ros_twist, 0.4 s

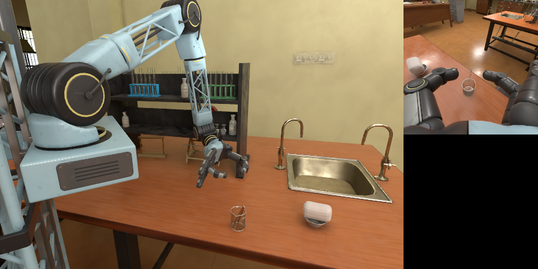R 531 24 197, -8 -94 -34, -100 8 0, 50, tips 0 -37 160, 30 124 157, 0 35 161, -30 124 157. Camera 82 -606 583, 44 85 -29, 89 -46 -2

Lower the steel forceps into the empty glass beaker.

finished: true
